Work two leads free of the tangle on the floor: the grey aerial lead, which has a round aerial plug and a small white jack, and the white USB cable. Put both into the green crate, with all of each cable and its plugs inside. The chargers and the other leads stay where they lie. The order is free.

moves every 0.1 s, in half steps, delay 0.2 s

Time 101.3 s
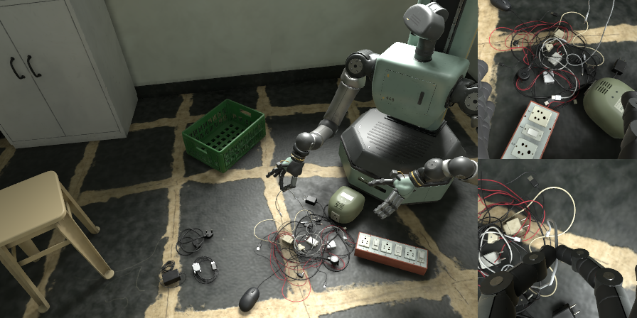C543 R521792513458587473446500584000t500490646i523587640m500505647r477587640e584784597 L607773474423564503505500600126t500576645i523426647m500426647r477426647e726761467

hold
hold
hold
hold
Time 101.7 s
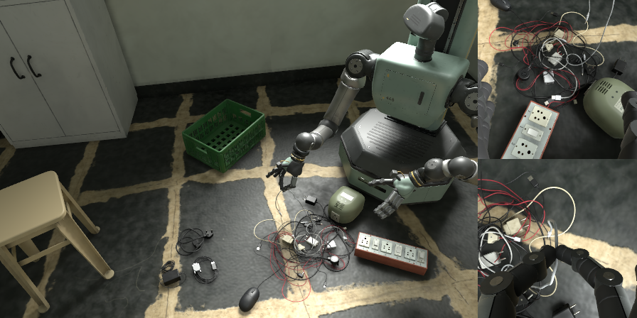C543 R521792513458587473446500584000t500490646i523587640m500505647r477587640e584784597 L607773474423564503505500600126t500576645i523426647m500426647r477426647e726761467

hold
R504474502498498504500
R510446503493498509500
R514418504488498517500
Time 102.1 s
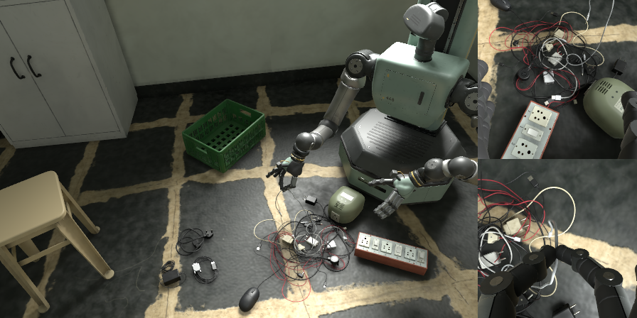C543 R521791513458587473446500584000t500490646i523587640m500505647r477587640e584784597 L607773474423564503505500600126t500576645i523426647m500426647r477426647e726761467

R517400506487498521500
R517390508485498520500
R519386507485498520500m500491496
R519390507485498520500t500507497i500499501m500489495r500499501
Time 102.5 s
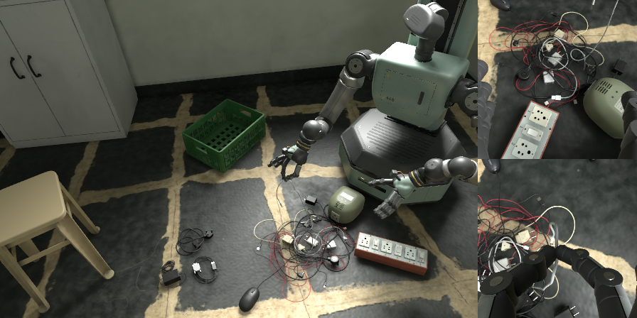C543 R524773514448578465445500583000t500490646i523587640m500505647r477587640e578781601 L607773474423564503505500600126t500576645i523426647m500426647r477426647e726761467

R517390506485498520500t500508497i500497502m500488495r500497502
R515390510485498522500t500509496i500494503m500487494r500494503
R510390517485498522500t500510496m500486493
R500394532485502522500i500495502m500484492r500495502
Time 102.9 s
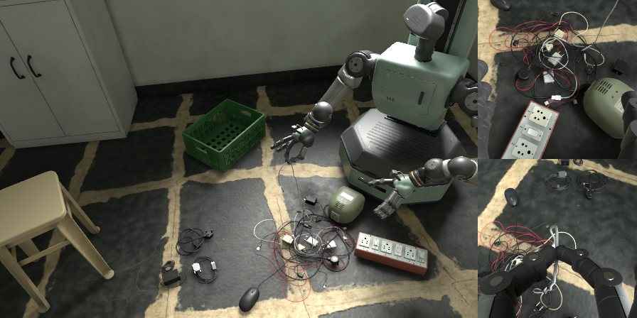C543 R528749515438565456443501582000t500490646i523586641m500504647r477586641e567775603 L607773474423564503505500600126t500576645i523426647m500426647r477426647e726761467

R488400545487506521500i500496502r500496502
R476412557492514517500t500510495
R465422566494522513500i500498501r500498501
R456434577496524512500
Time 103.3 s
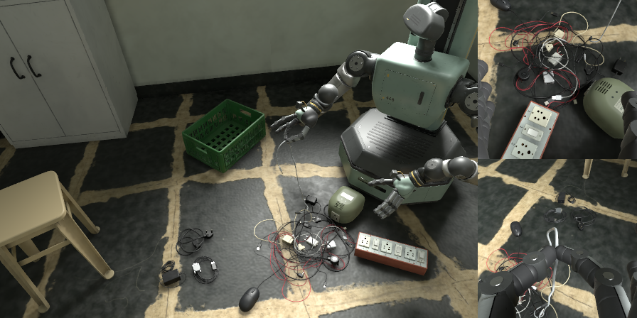C543 R527726523427550453446500584000t500491646i523580644m500504647r477580644e558768605 L607773474423564503505500600126t500576645i523426647m500426647r477426647e726761467

R451444582496524512500t500509496i500499501m500487493r500499501
R449448586496524512500t500506498i500501500m500491496r500501500
R449448586497524510500i500503499m500492497r500503499
R449448584497524510500i500505497r500505497
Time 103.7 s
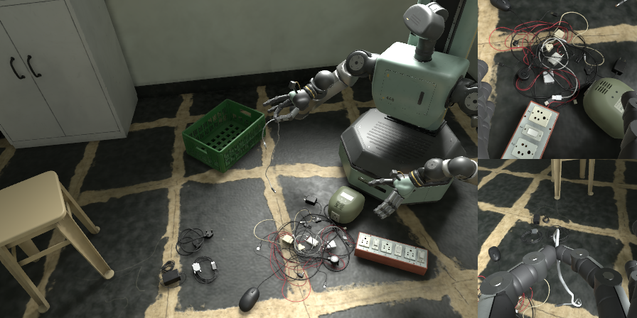C543 R517713540416541465461498592000t500490645i523579645m500504647r477579645e550761611 L607773474423564503505500600126t500576645i523426647m500426647r477426647e726761467

R449450584496526512500i500506497m500491496r500506497
R447452586496526512500i500505497r500505497
R446452588496524512500i500504498r500504498
R446458588496524512500
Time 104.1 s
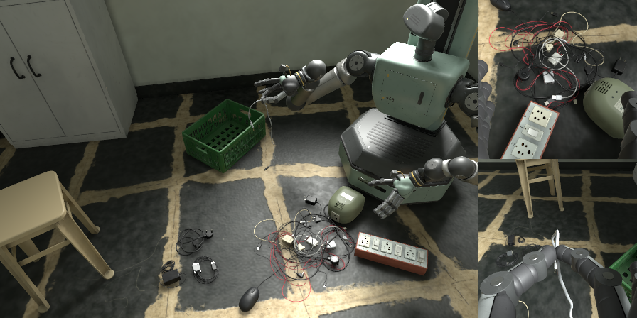C543 R505702558408534480479499598000t500490646i523584642m500504648r477584642e547755620 L607773474423564503505500600126t500576645i523426647m500426647r477426647e726761467

R444464592497524510500t500507497i500501500m500489495r500501500
R444468592498524502500t500506497m500491496
R444472590497522492500
R444476592496520483500t500507497i500501499m500489495r500501499
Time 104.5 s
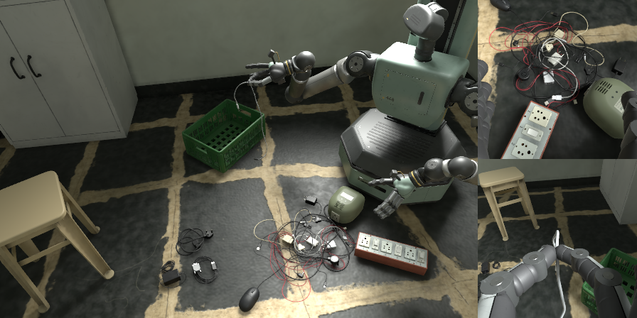C543 R493693578404527495495500600000t500490646i523587641m500504648r477587641e547751631 L607773474423564503505500600126t500576645i523426647m500426647r477426647e726761467

R444482594495520479500t500508497i500500499m500488495r500500499
R443488596495520477500t500509496i500498501m500487494r500498501
R441492595495518477500t500510496i500495503m500486493r500495503
R441494595495518477500t500511495i500493503m500485492r500493503
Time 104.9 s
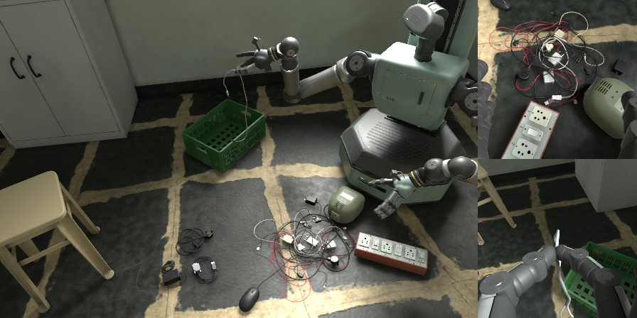C543 R480689598409540509511503599000t500490646i523587641m500504648r477587641e544748629 L607773474424564503505500600126t500576645i523426647m500426647r477426647e726761467

R442494593497518479500i500495502r500495502
R441494595497520479500i500496502r500496502
R441496595495520477500i500498501r500498501
R441496595495518477500i500498501r500498501
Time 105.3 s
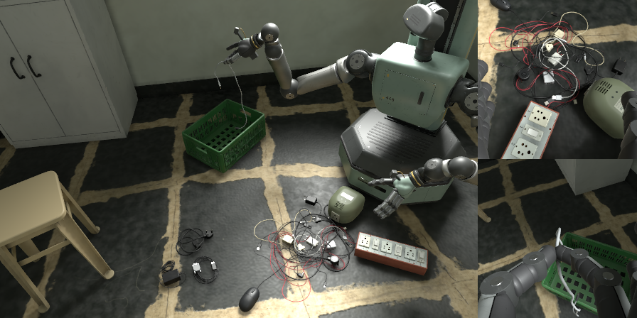C543 R467689619419555518524504597000t500490646i523580644m500504647r477580644e540741629 L607773474424564503505500600126t500576645i523426647m500426647r477426647e726761467

R442502593495518477500
R447522586497518479500
R454544575496516481500
R467574550498510488500
